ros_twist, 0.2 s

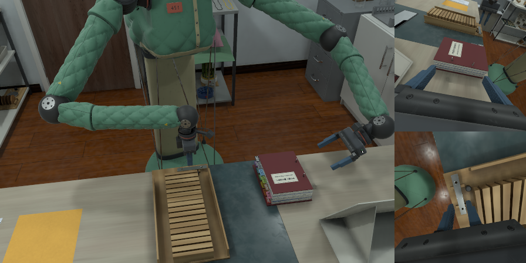R 606 -173 70, 0 0 -100, 97 -25 0, 28. L 856 283 127, -23 -81 -54, -96 27 0, 110. Base. Camera 1575 -504 1012, -74 28 -62, 38 92 -3

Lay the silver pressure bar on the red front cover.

right_twist: {linear: {x: 0.000, y: -0.019, z: -0.080}, angular: {x: -0.03, y: -0.02, z: -0.05}}
right_gripper: {position: 0.028}
left_twist: {linear: {x: 0.000, y: 0.000, z: 0.000}, angular: {x: 0.00, y: 0.00, z: 0.00}}
left_gripper: {position: 0.110}
cmd_vel: {linear: {x: 0.000, y: 0.000}, angular: {z: 0.00}}
